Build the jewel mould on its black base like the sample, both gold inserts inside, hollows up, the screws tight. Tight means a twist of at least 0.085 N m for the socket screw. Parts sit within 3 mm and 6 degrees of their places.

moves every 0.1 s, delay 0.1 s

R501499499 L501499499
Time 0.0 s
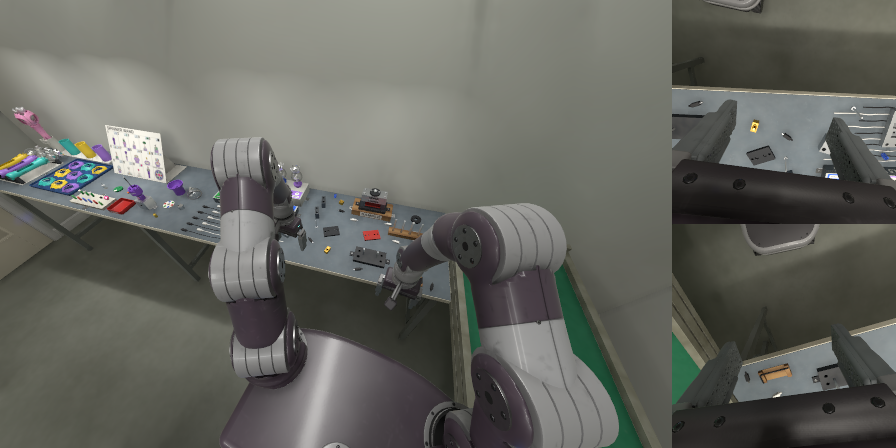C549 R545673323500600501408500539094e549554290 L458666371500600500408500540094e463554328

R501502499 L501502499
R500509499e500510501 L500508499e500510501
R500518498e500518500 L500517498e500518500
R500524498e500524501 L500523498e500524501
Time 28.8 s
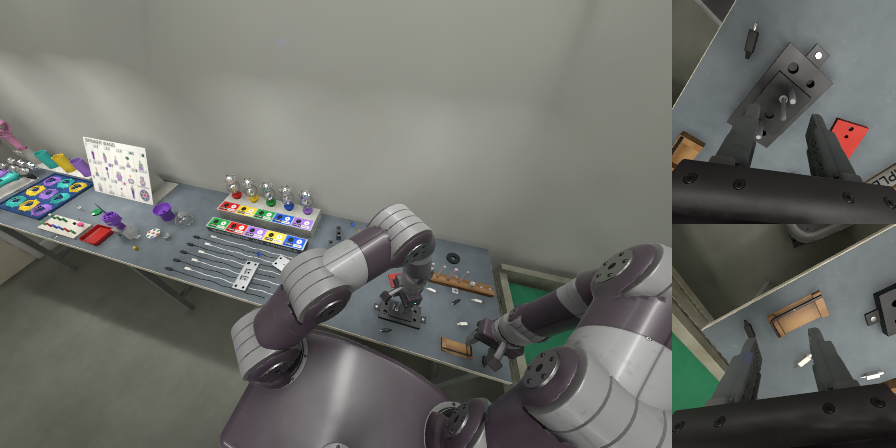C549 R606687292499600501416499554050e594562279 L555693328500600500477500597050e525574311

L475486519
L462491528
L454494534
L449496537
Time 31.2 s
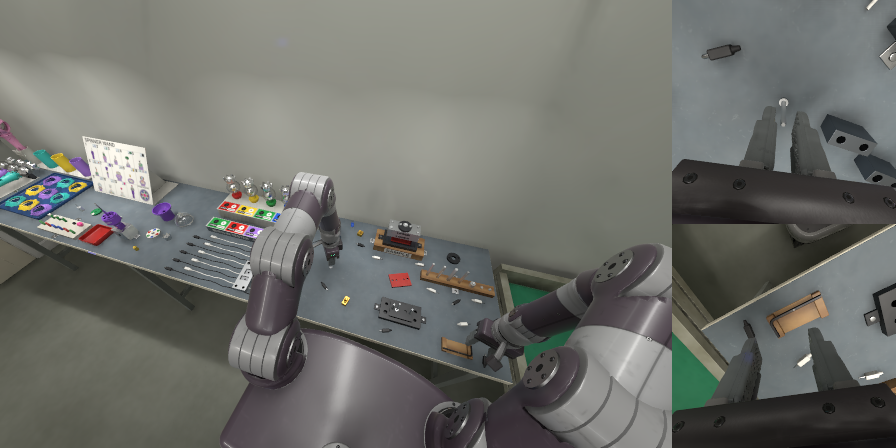C549 R607687291500600501416499554050e595562278 L494705375499600500476500597020e486584345

hold
hold
hold
L499499499500500500480
hold
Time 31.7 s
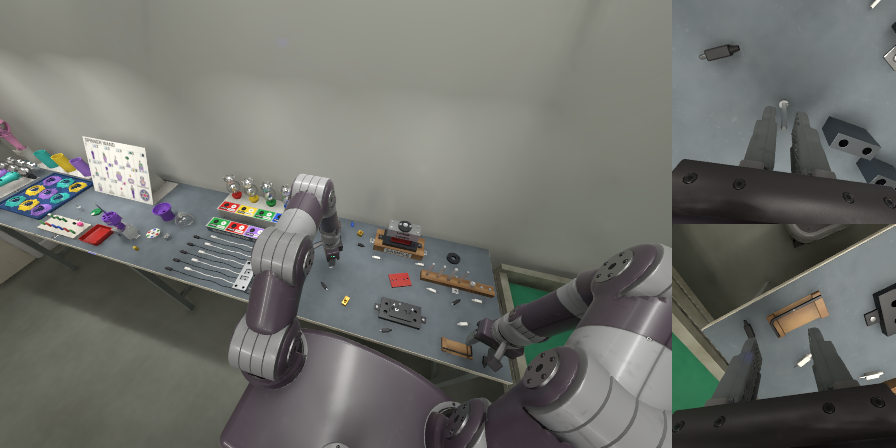C549 R607687291500600501416499554050e595562279 L494706375499600500476500597020e486585346

hold
hold
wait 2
L500492500
L500484499
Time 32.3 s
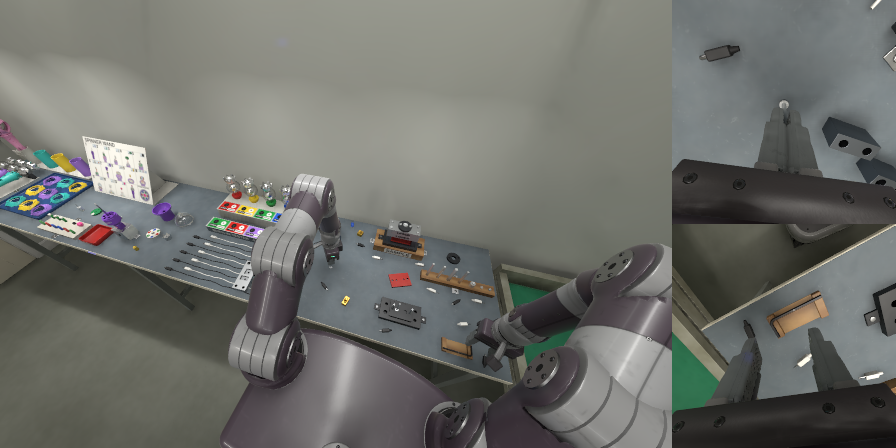C549 R607687291500600501416499554050e595562279 L494705375499600500476500597005e486584345

L502479497
L506478494
L515476488
L524474482
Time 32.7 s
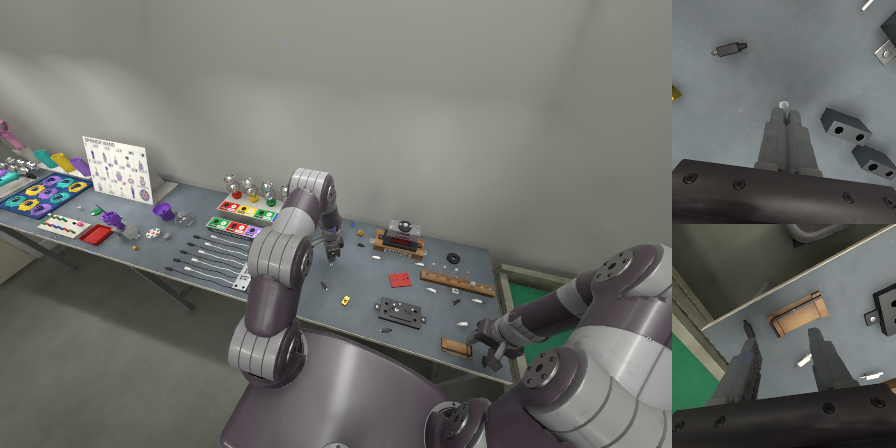C549 R607687291500600501416499554050e595562279 L495698374499600500476500597005e487579343

L534471474
L541469469
L545470465
L547472464
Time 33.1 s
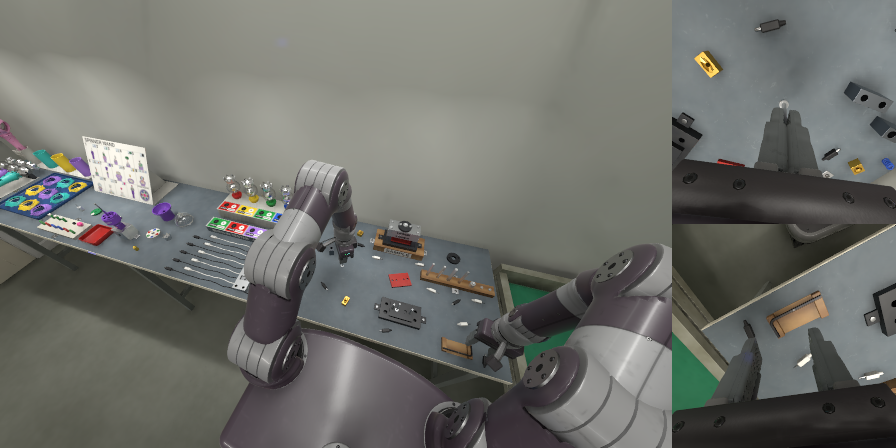C549 R607687291500600501416499554050e595562279 L510685363499600501476499597005e497565330

L548474463
L549476462
L550479461
L550482461
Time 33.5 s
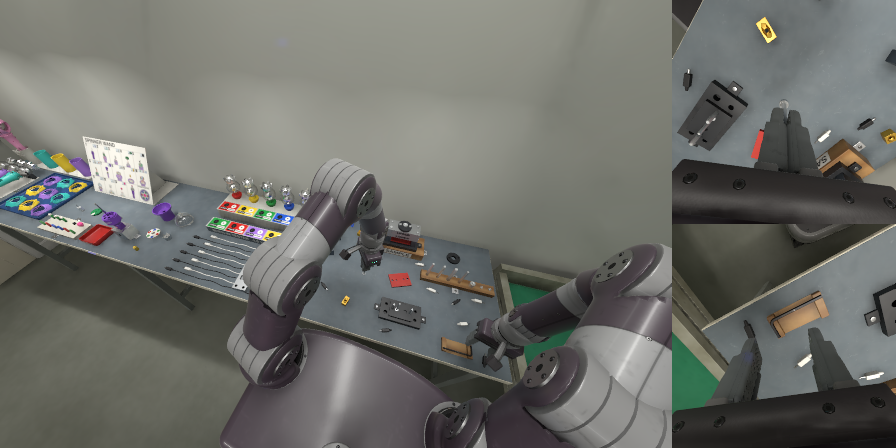C549 R607687291500600501416499554050e595562279 L528676350499600501476499597005e504560320

L552488461
L551495461
L546507465
L538518471
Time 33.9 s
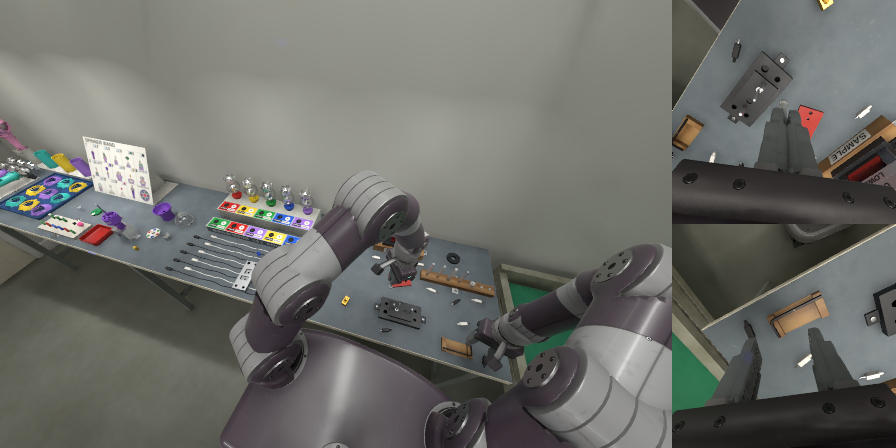C549 R606687292500600501416499554050e594562279 L551671333498600501476499597005e516561308

L526532480
L515541488
L505543494
L501539498
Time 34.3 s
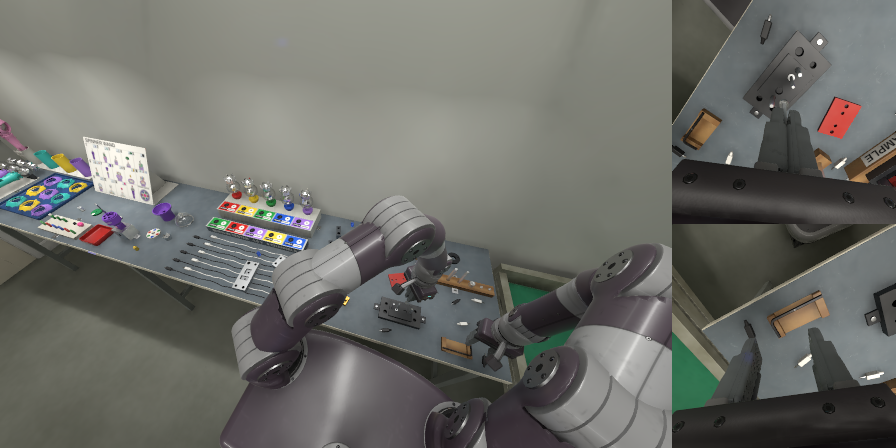C549 R606687292500600501416499554050e594562279 L561685326498600500476500597005e526572307

L499529500
L498519500
L498509499
hold
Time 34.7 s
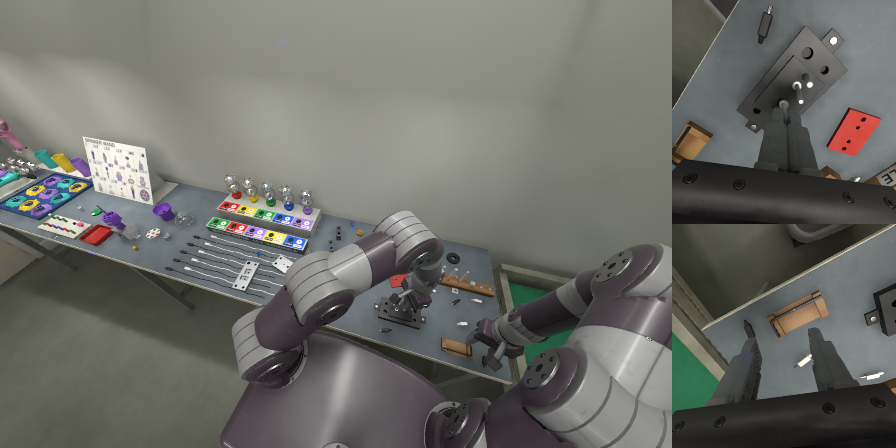C549 R606687292500600501416499554050e594562279 L561696325499600500476500597005e529579308

hold
hold
L500500500
L502502500
L503503499
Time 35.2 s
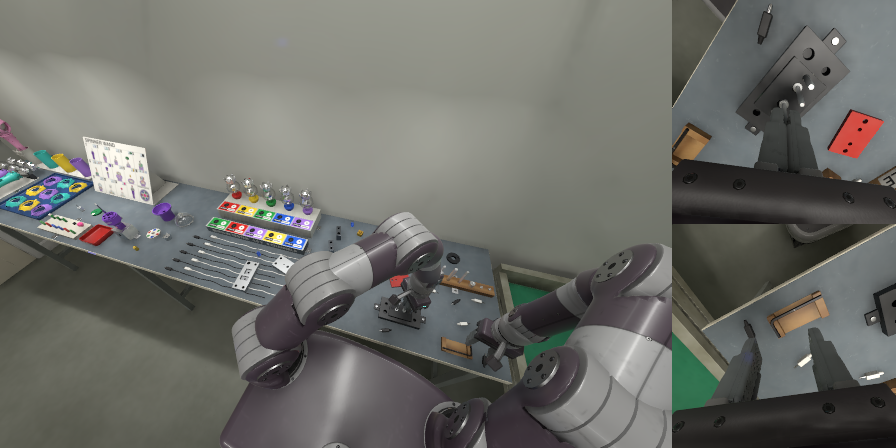C549 R606687292500600501416499554050e594562279 L561696326499600500476500597005e529579309

L502503499
L501501499
L500500499
hold
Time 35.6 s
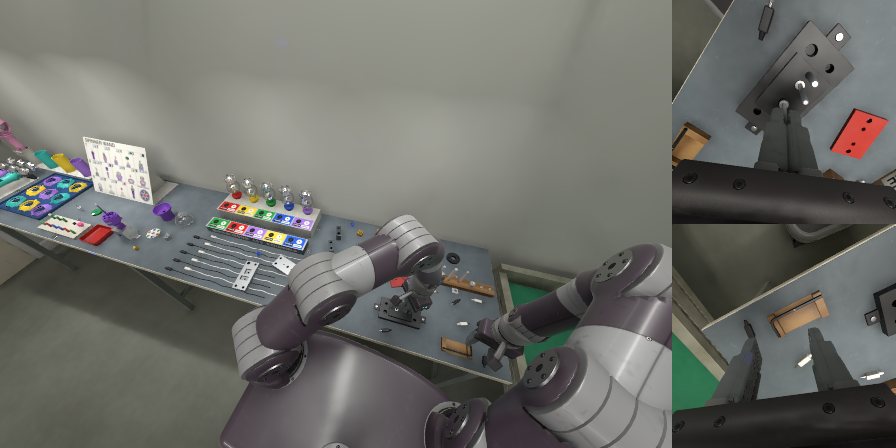C549 R606687292500600501416499554050e594562279 L563698325499600500476500597005e530581308

L499501500
hold
L499501500
L499501499
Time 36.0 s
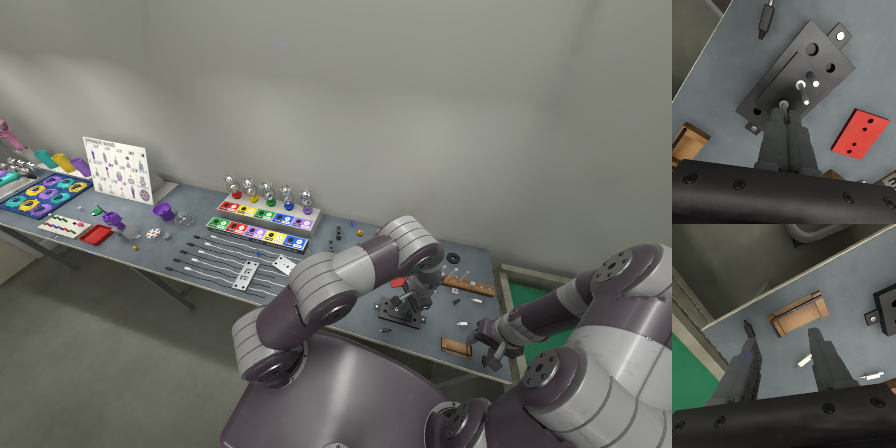C549 R606687292500600501416499554050e594562279 L563698325499600500476500597005e530581309

L498502499
L498502499
hold
L499501500500501500500
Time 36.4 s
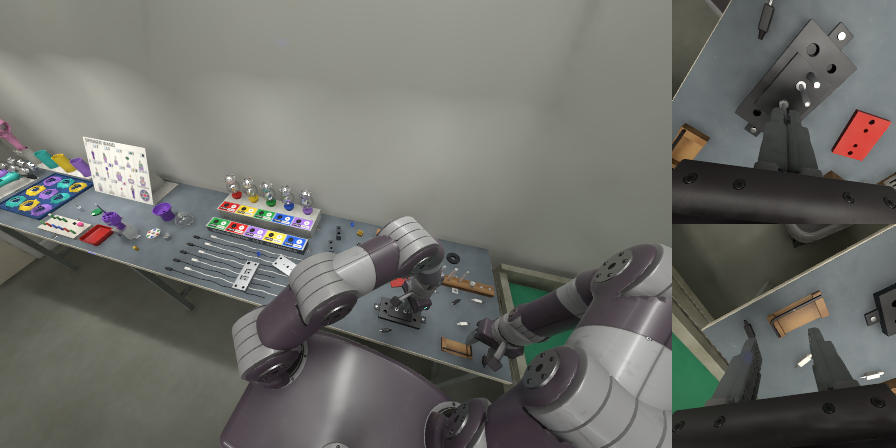C549 R606687292500600501416499554050e594562279 L563699325499600500476500597005e530582309

L499501500
L499501500
L499501499
L499501499
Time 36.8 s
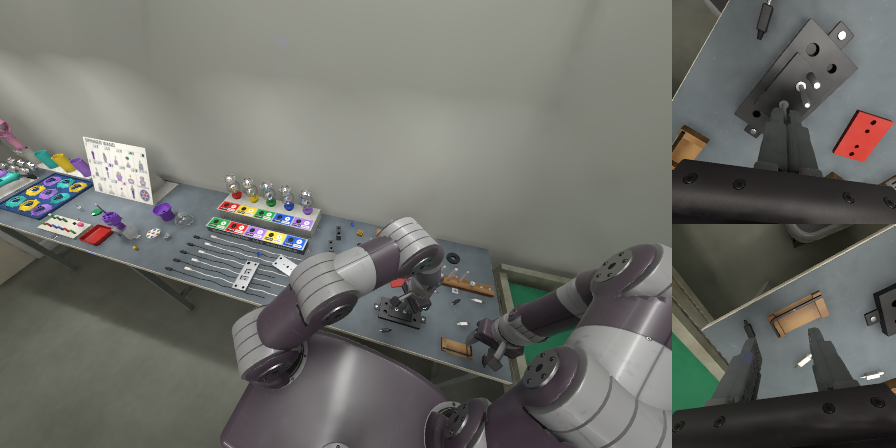C549 R606687292500600501416499554050e594562279 L563700325499600500477500597005e530583309

L499499500
hold
hold
L499499499
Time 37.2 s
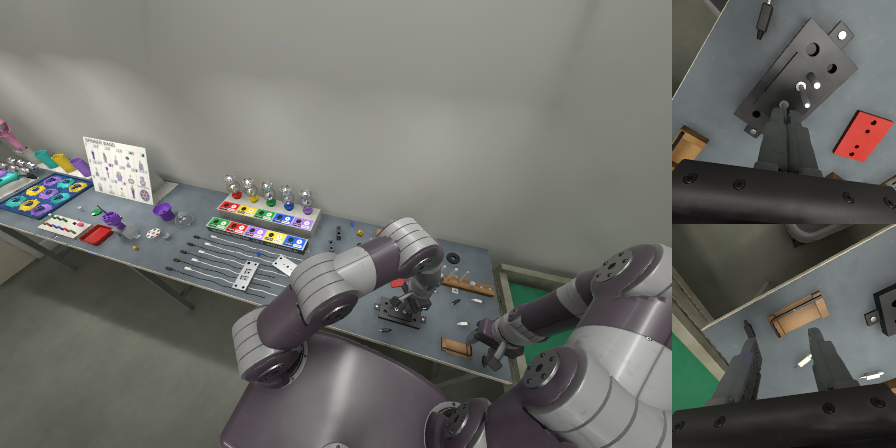C549 R606687292500600501416499554050e594562279 L563700326499600500477500597005e530583309

hold
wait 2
L498500499
hold
hold
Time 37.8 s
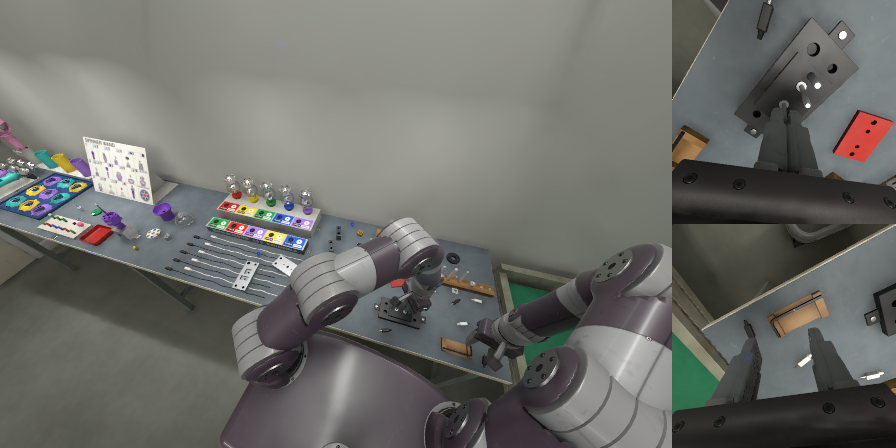C549 R606687292500600501416499554050e594562279 L563700325500600500477500597005e530583309

L499500500500500500540
L499500500500500500540
L499500500500500500540
L499499500500500500540
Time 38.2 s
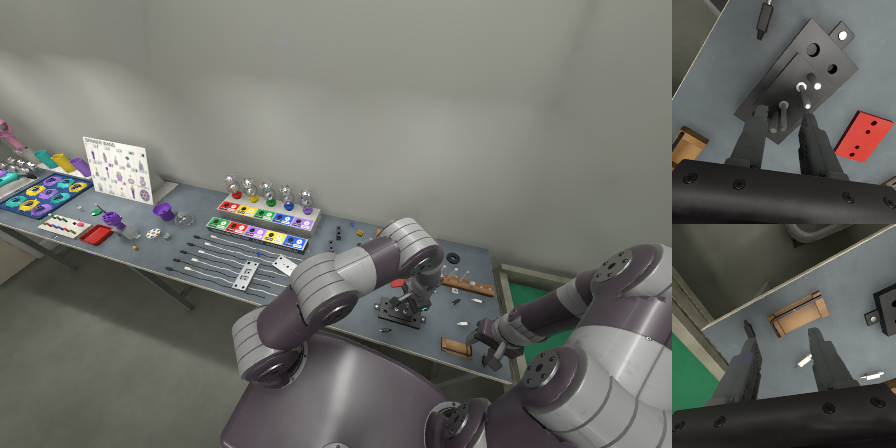C549 R606687292500600501416499554050e594562279 L563700325499600500477500597044e531583309

L499499499500500500539
hold
hold
hold
L499494500
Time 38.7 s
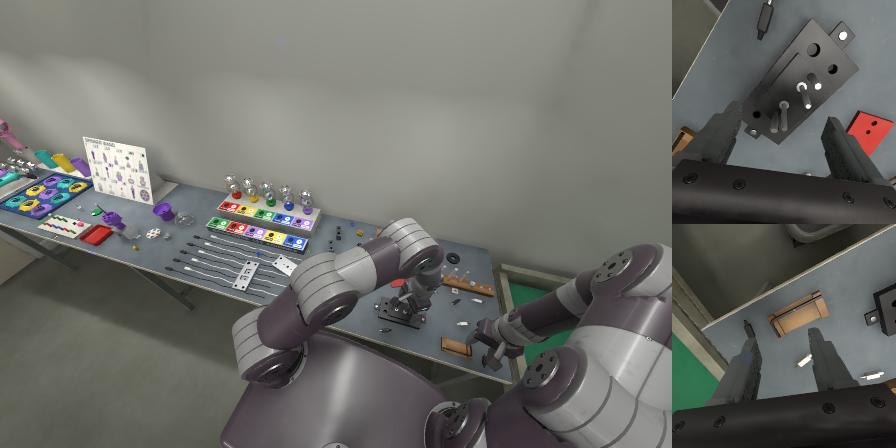C549 R606687292500600501416499554050e594562279 L563700325499600500477500597084e531583309

L499484500
L499476501
L499475504
L500480516500502500500
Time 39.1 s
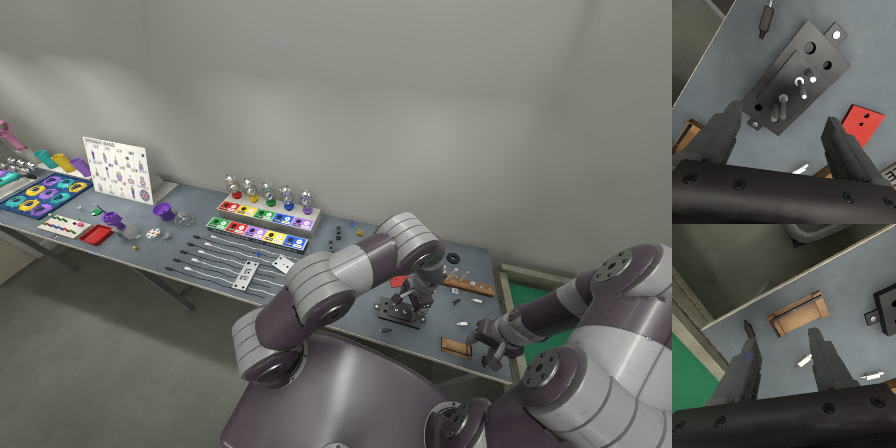C549 R606687292500600501416499554050e594562279 L563692326499600500477500597084e528577308

L502489534500504500500
L503502549499505500500
L504514558500506500500
L503526556500506500500
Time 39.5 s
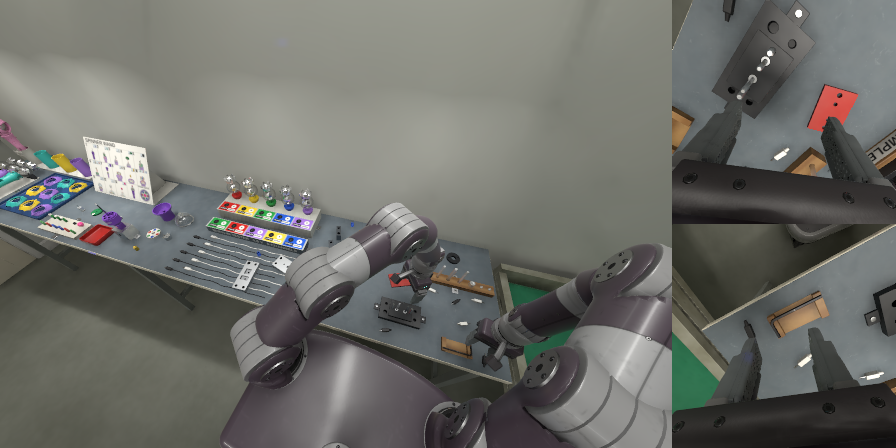C549 R606687292500600501416499554050e594562279 L565692344499600499484501599084e527583318

L502535548501506499500
L501536533501504499500
L500530517
L500519506
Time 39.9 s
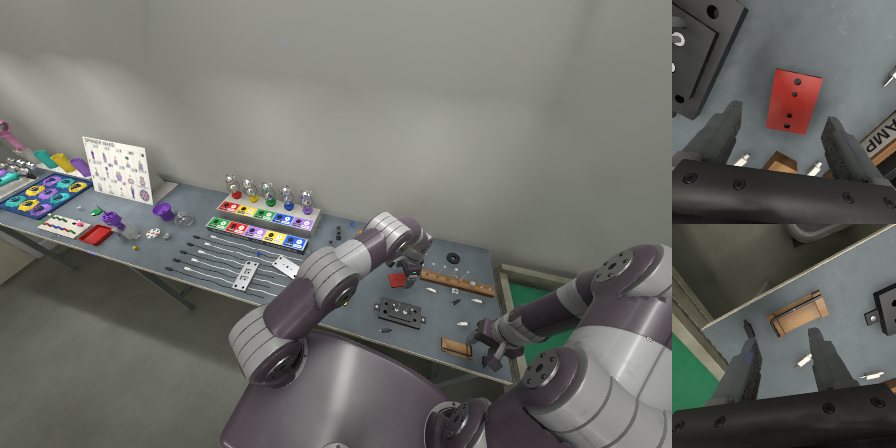C549 R606687291500600501416499554050e594561278 L565706359499600499489501599084e527601326

L500509501
L499502500
hold
hold
L499503500500501500488
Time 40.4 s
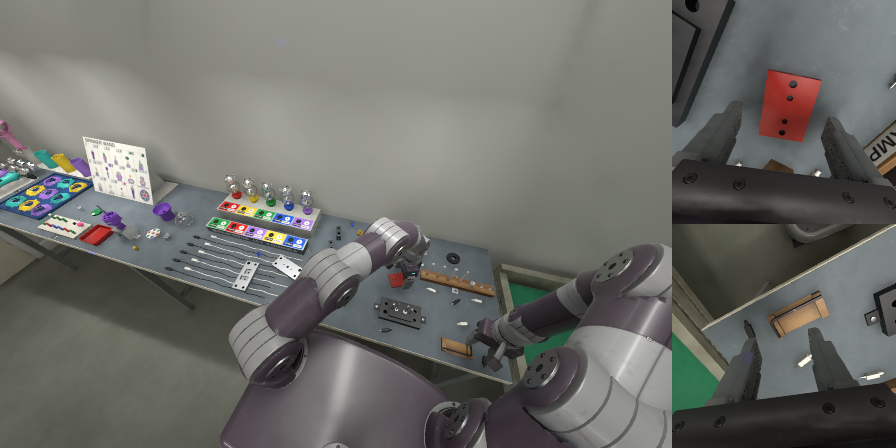C549 R606687291500600501416499554050e594562279 L565709359499600499489501599084e527603327

L498507501
L498513502
L498516501
L498514500
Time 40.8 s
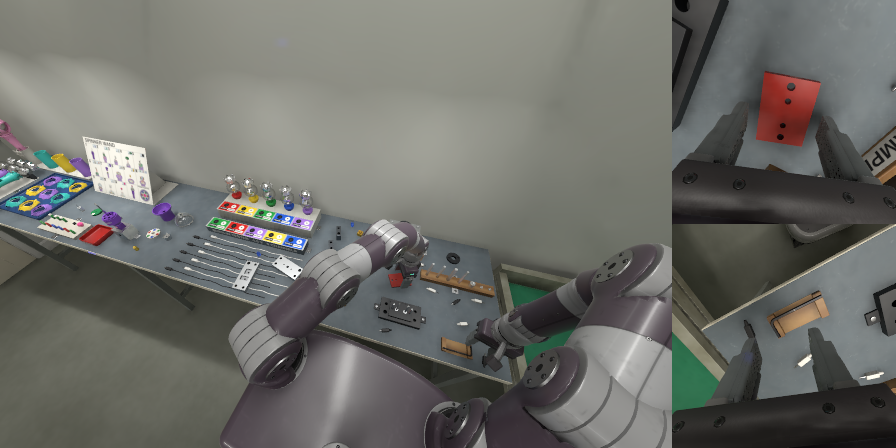C549 R606687291500600501416499554050e594562279 L565713360499600499490501600072e527608328

L499510500
hold
hold
hold
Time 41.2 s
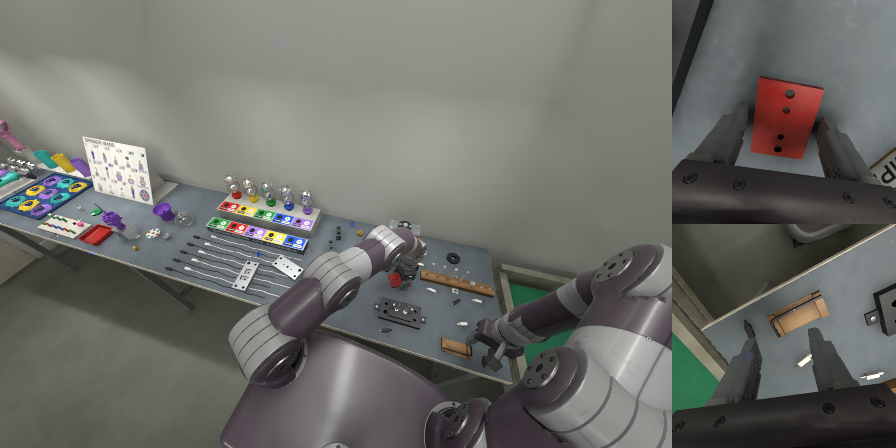C549 R606687291500600501416499554050e594561279 L565717360499600499490501600072e527611328

hold
L499499499501500499460
L499499499501500499460
L498499499500500500460
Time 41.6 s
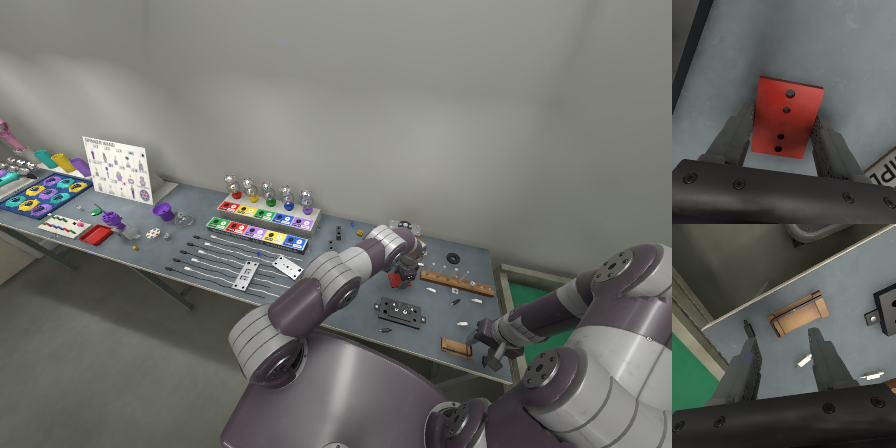C549 R606687291500600501416499554050e594561279 L565717360500600500490500600057e527610328

L498499499500500500490
L499499500500500500490
L499499500500500500490
hold
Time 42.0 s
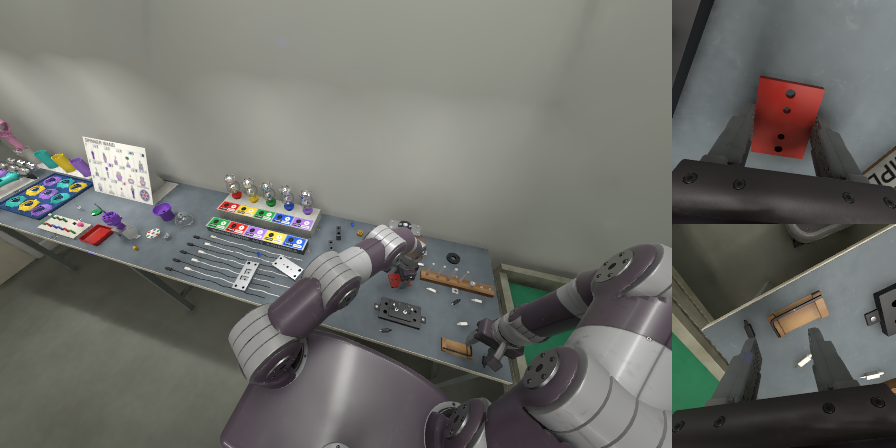C549 R606687291500600501416499554050e594562279 L565717360499600500490500600058e527610328

hold
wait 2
L499492499
L498483497500501500500
L497474490500504500500
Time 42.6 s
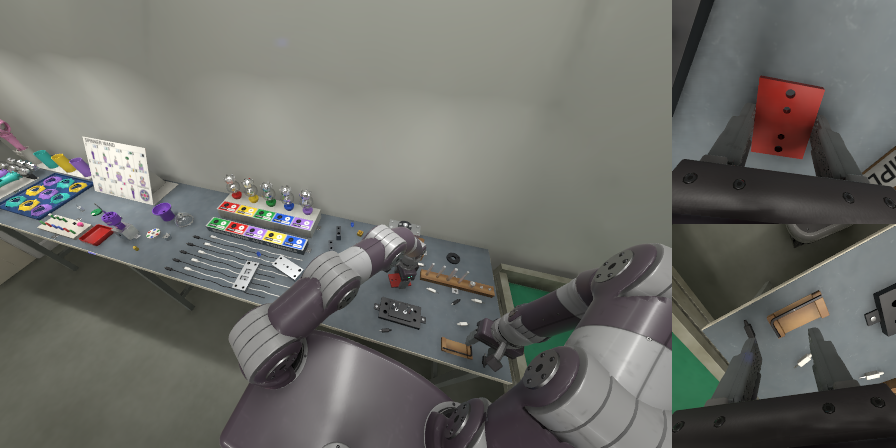C549 R606687291500600501416499554050e594561279 L565715360500600500490500600058e527607327

L495469479500507500500
L493463467500510500500
L491461457499514501500
L490463450499516501500
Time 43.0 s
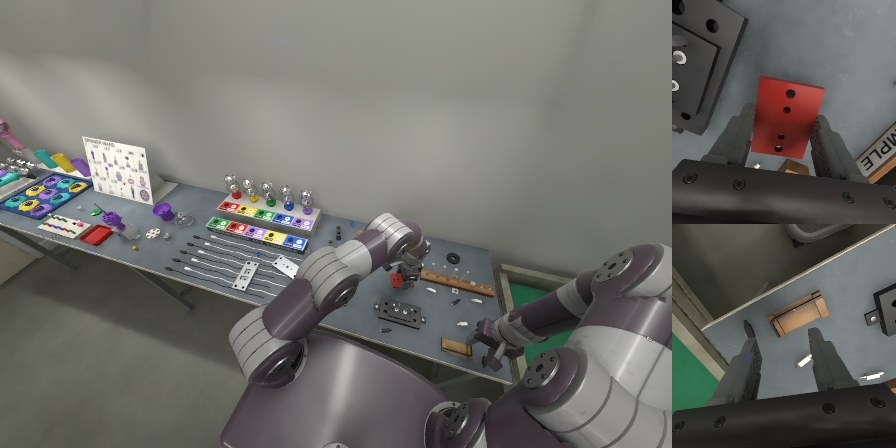C549 R606687291499600501416499554050e594562279 L563702350500600501502499600058e527588320

L489469449499517501500
L490479455499515500500
L492490464499512500500
L494501476499508500500
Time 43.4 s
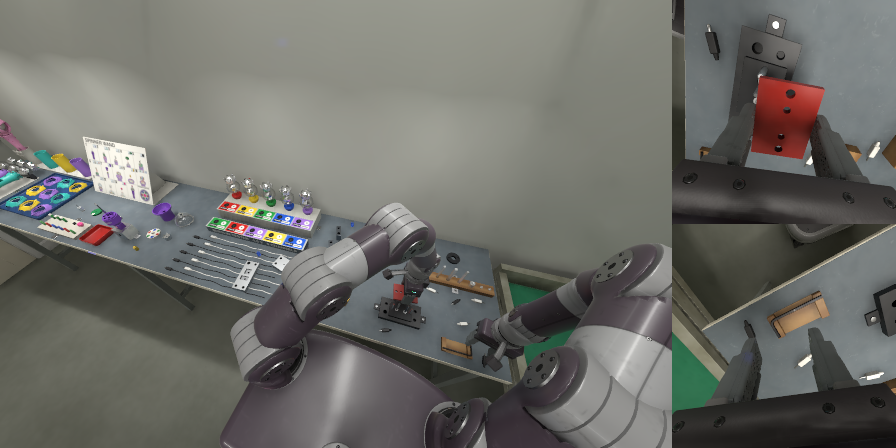C549 R606687292499600501416499554050e594562279 L560691331500600500524500597058e526575310

L496508487
L498506495500502500500
L499502498500501500500
L499499499
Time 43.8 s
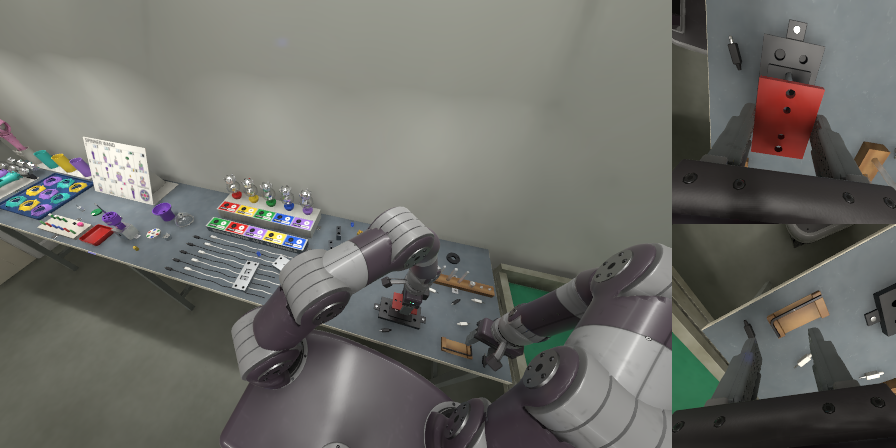C549 R606687292499600501416499554050e594562279 L559693326500600500530500595058e526576309

hold
hold
L499500500
L500502500
L500503500
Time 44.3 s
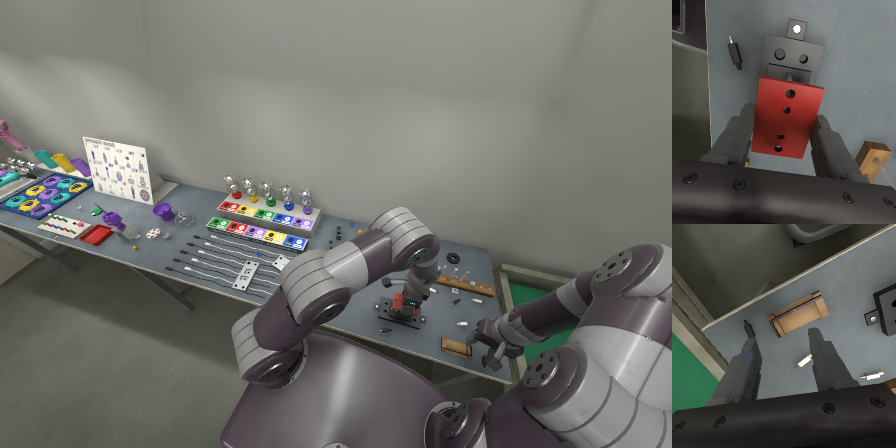C549 R606687292500600501416499554050e594562279 L559694326499600499530501596058e527577309

L499504500
L499504500
L499504500
L499504499
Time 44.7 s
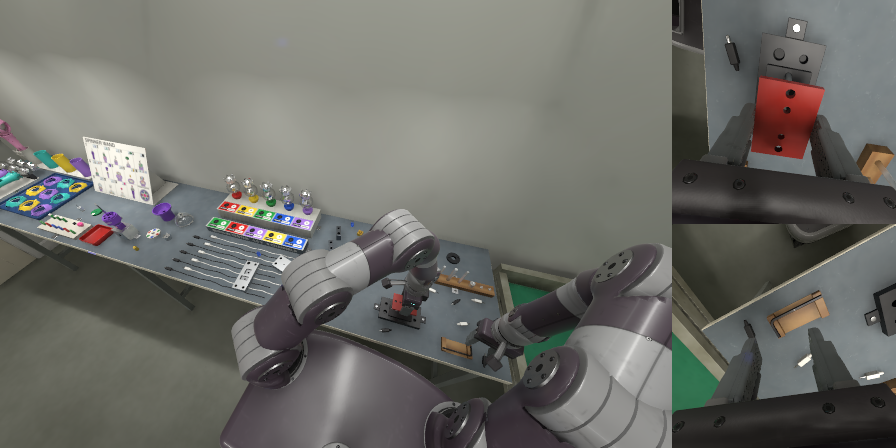C549 R606687292500600501416499554050e594562279 L559696327499600500530501596058e527579309

L498504499
L498504499
L498505500
L499505500
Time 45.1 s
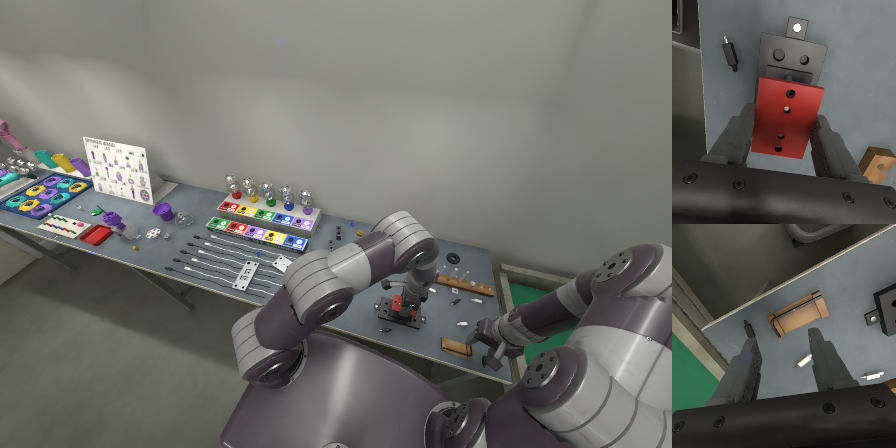C549 R606687292500600501416499554050e594562279 L559698326499600499530501596058e528580310

L499504499
L499504499
L499505499
L499505500
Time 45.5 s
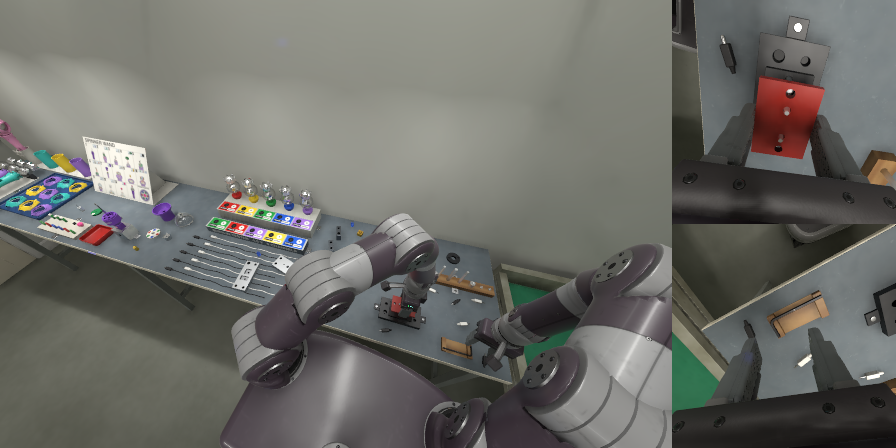C549 R606687292500600501416499554050e594562279 L559700326499600499530501596058e529582310

L499504500
L499504500
L499505500
L499505500
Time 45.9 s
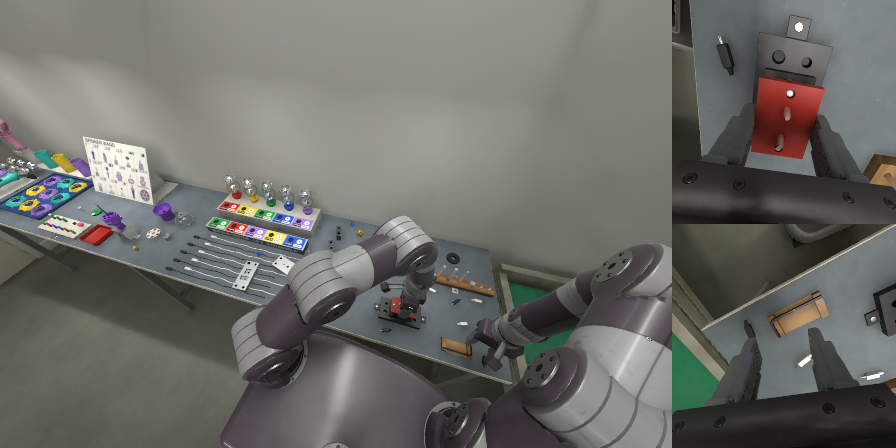C549 R606687292500600501416499554050e594562279 L559703326499600499529501596058e530584311

L499504500
L499504500
L499505500
L499505500
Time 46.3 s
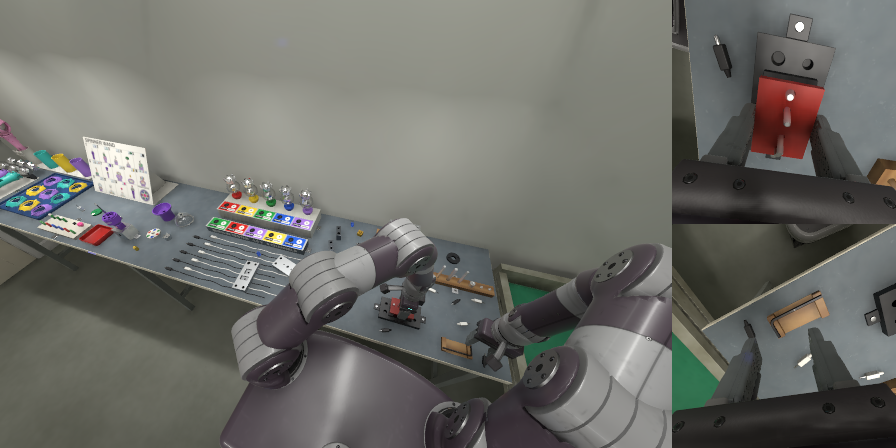C549 R606687292500600501416499554050e594562279 L559705327499600499529501596058e530586311

L499504500
L499504500
L499505500
L499505500
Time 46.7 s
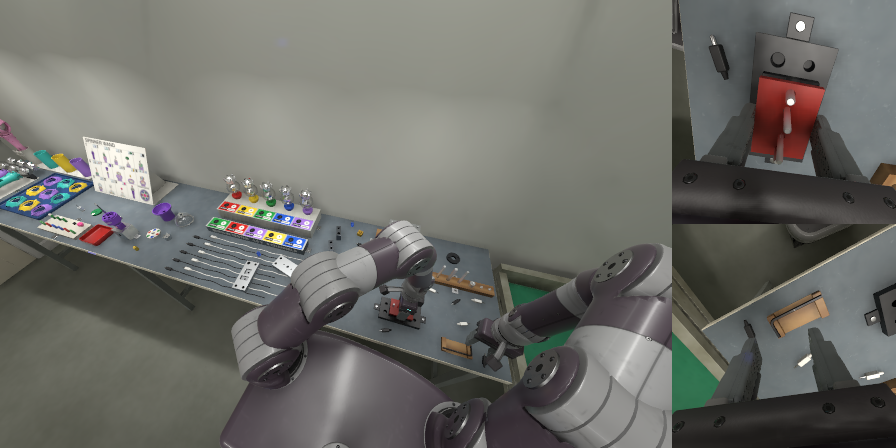C549 R606687292500600501416499554050e594562279 L559707326499600499529501596058e530588311

L499504500
L499504500
L499505500
L499499500
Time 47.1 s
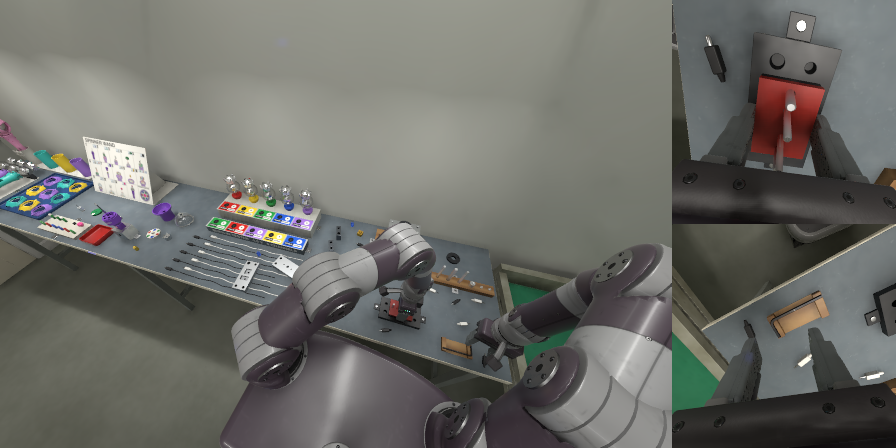C549 R606687292500600501416499554050e594562279 L559709327499600499529501596058e531590312

hold
hold
hold
hold
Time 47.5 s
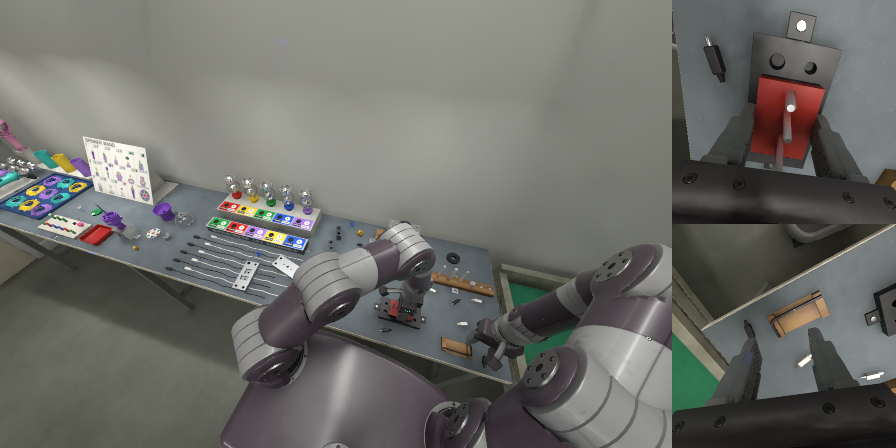C549 R606687292499600501416499554050e594562279 L559709326499600499529501596058e531590311

hold
hold
hold
L499500500
hold
hold
L499499500
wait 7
L499499500500500500512
hold
hold
